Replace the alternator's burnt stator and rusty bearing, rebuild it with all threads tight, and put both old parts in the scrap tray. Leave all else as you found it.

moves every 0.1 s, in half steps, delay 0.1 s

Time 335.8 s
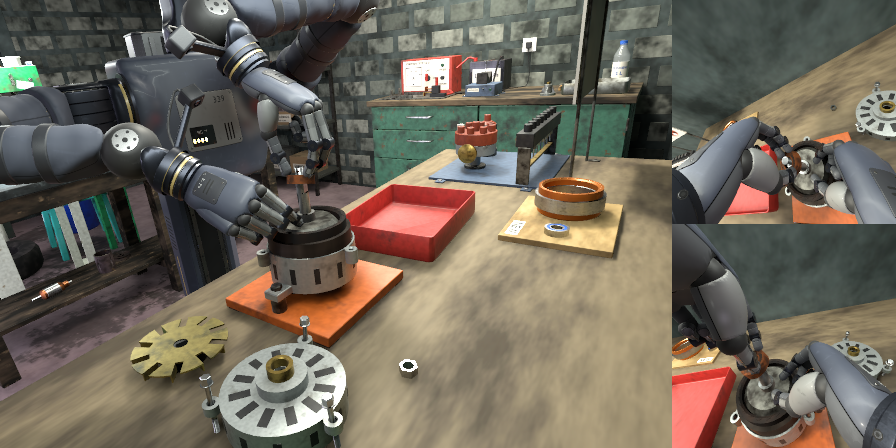C522 R478551389560566546562499422007t516531624i515563625m506544574r490540566l479539560e355514372 L483534394501600499404501529020t515471624i524435625m506436625r490460566l479461560e510475462

hold
Ri498501501 L499508496i500501501
Rt491497500 L499508496m500499501
hold
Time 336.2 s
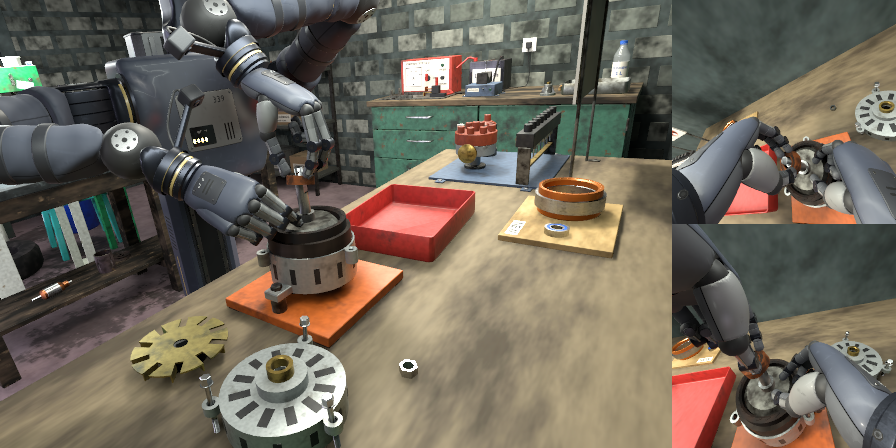C522 R478551389560566546562499422007t516531624i515563625m506544574r490540566l479539560e355514372 L483534394501600499404501529021t515471624i524435626m506435625r490460566l479461560e510475462

Rt492497500
L501508497i500501499
hold
L501506497
Ri498502500 L499500498t501501501
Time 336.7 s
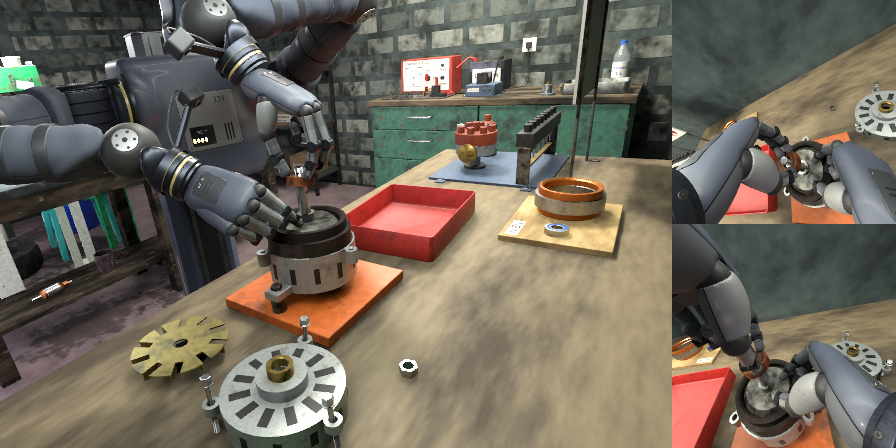C522 R478551389560566546562498421007t516531624i515562626m506544574r490540566l479539560e355514372 L483534393501600499404501529021t515471624i524435626m506435625r490460566l479461560e510475462

L499494498t501506501i500497500m501494501e495492504
Rt492497500i498503500 Lt501515500i500487499m501486500e495492504
Lt500514500i500484500m500486500
Lt499509499i500489500
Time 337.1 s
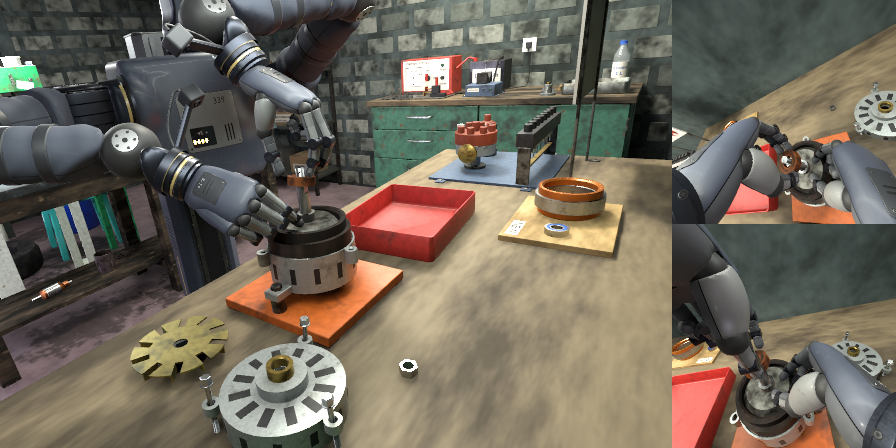C522 R478551389560566546562499421007t516531624i515563625m506544574r490540566l479539560e355514372 L482534393500600500404500529040t516481625i524427625m507425626r490460566l479461560e509474462

Li500496500
hold
hold
Rt491496500 L503512503498500494500
L505522507496500489500
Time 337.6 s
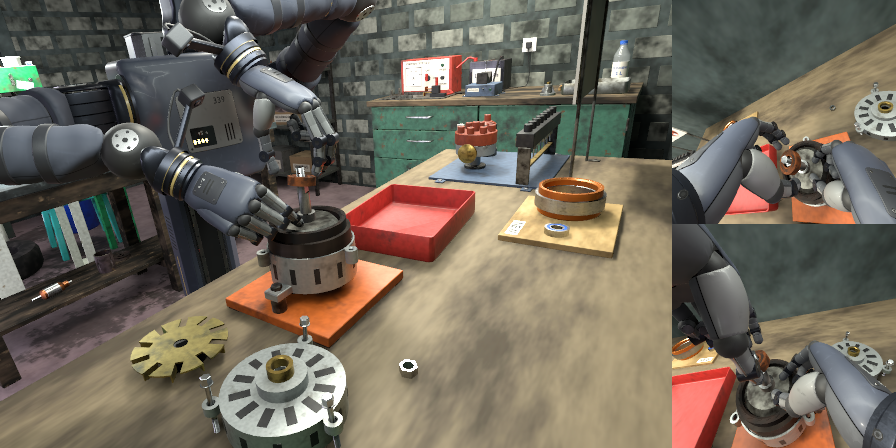C522 R478551389560566546562499422007t516531624i515563625m506544574r490540566l479539560e355514372 L483533393500600500404500529052t515487624i524419625m506419626r490460566l479461560e509474462

L504524505497500491500
Ri498502501 L503524501
L502524499
L503522497
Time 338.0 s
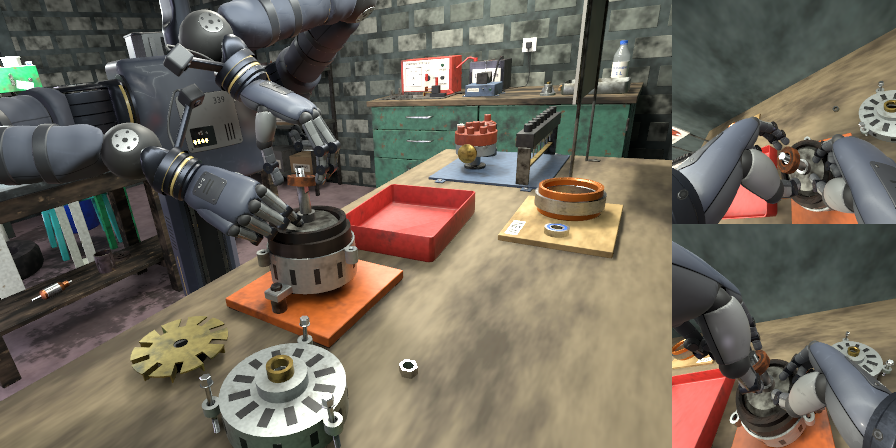C522 R478551389560566546562499422007t516531624i515563625m506544574r490540566l479539560e355514372 L483538395506600497405507529052t515487624i524419625m506419626r490460566l479461560e509475462

hold
Rt491496500 L501504497
L499502498t500495500i500504500m500505499
Ri498503500 Lt500494500i500505500m500506499
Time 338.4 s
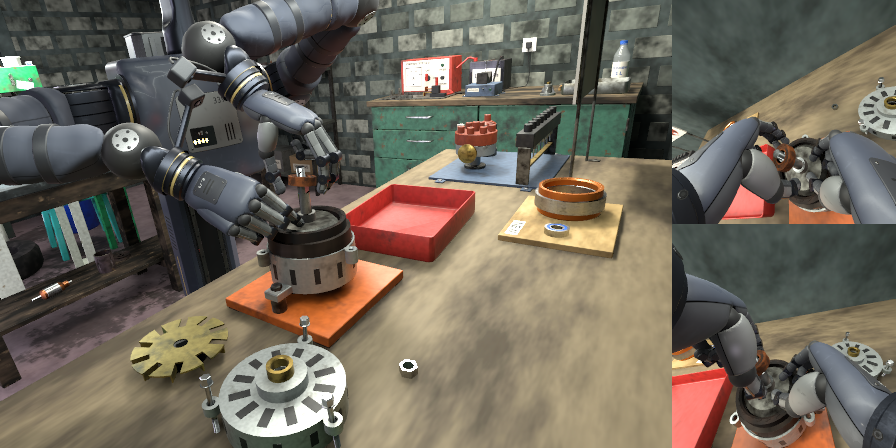C522 R478551389560566546562498421007t516531624i515562626m506544574r490540566l479539560e355514372 L483541395506600497405507529052t515487624i524419625m506419626r490460566l479461560e509477461

Li500505500m500505500
Lt500496500i500505500m500505500
Rt491495500 Lt500497500i500505500m500505500
Lt500497500i500505500m500505500
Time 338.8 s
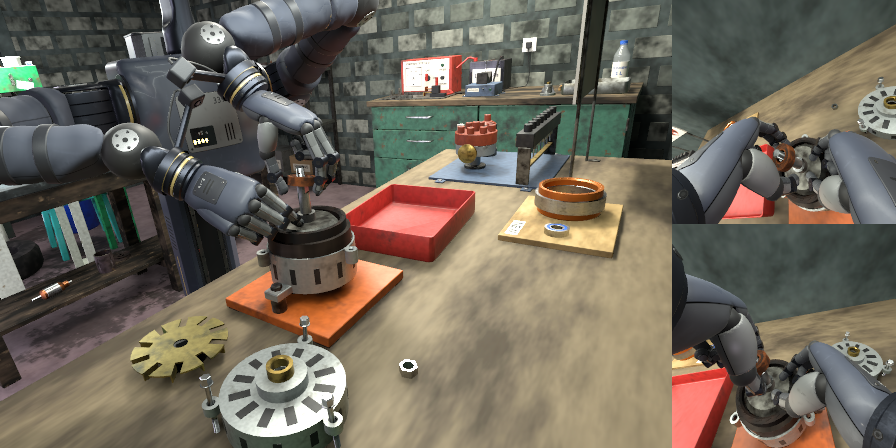C522 R478551389560566546562498421007t516531624i515563625m506544574r490540566l479539560e355514372 L483541395506600497405507529040t515481624i524425625m506426625r490460566l479461560e509477461

Lt500497500i500505500m500505500
Lt500496500i500505500m500499500
Lt500496500i499500500
Ri498504501 Lt500496500
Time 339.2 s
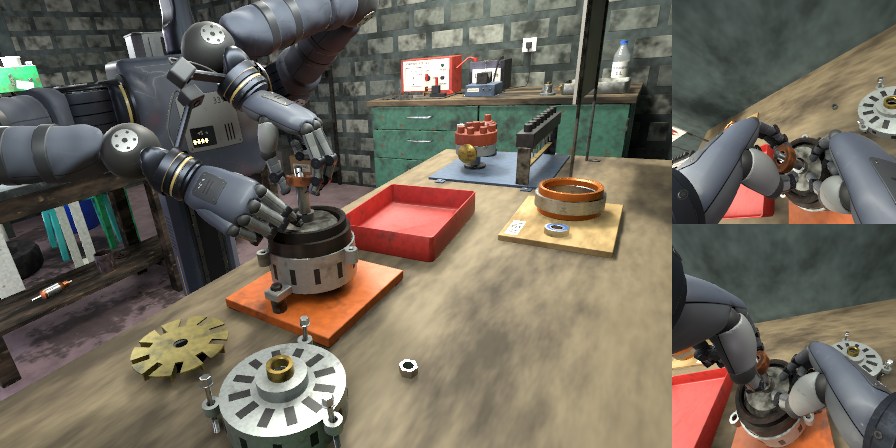C522 R478551389560566546562499421008t516530624i515562625m506544574r490540566l479539560e355514372 L483541395506600498405507529031t515477624i524431625m506430625r490460566l479461560e509477461

Rt491497501 Lt500496500i500499500
Lt500496500
Lt500496500
Lt500498499i499503499m500502499
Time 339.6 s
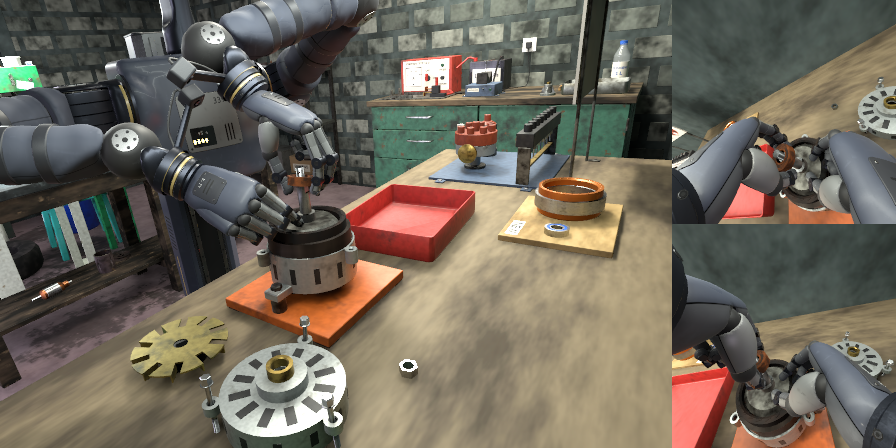C522 R478551389560566546562499422007t516532625i515563626m506544574r490540566l479539560e355514372 L483541395506600498405507529029t515473624i524429626m506428625r490460566l479461560e509477461

Rt491495500 Lt501493498i499506499m500505499r500500498l500500498
Lt501488496i499509498m500507498r500500497l501500497
Lr500500497
Rt491494499 Lt501488497r500500497l501499497
Lr500500497
Rt491494500 Lr500500497l500500498
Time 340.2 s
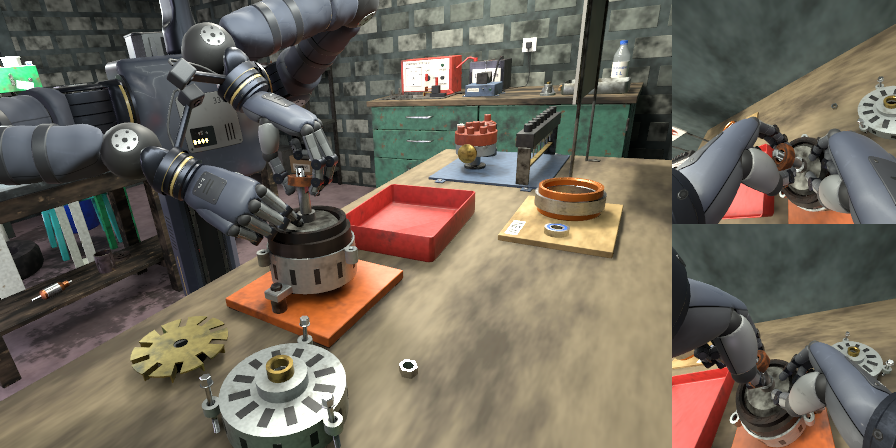C522 R478551389560566546562499422007t516531624i515563626m506544574r490540566l479539560e355514372 L483541395506600498405507529024t515470623i524431625m507430625r490460562l479460556e509477461

Lr500500497l500500498
hold
Ri498504500 Lt501490497r500499498l500499498
L502496499
Rt491496500
Lr499499499l500499499
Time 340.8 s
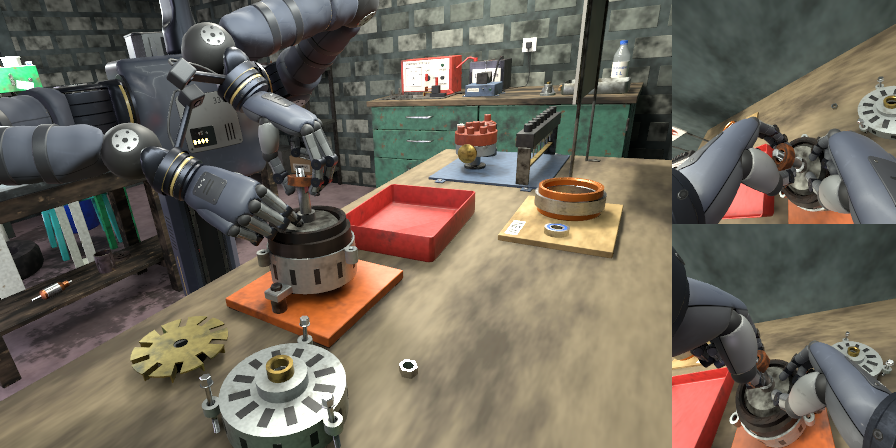C522 R478551389560566546562499422008t516531624i515563625m506544574r490540566l479539560e355514372 L483541395506600498405507529025t515470623i524431625m507430625r490459558l479459552e509477461

Rt491496501i498504501
hold
Lr500499499l500500499
L501494497t502485496i499510498m499507498
Rt491495500 L501490497t502484496r500499499
L502488499t502484495m500508497
L502490499499500498500
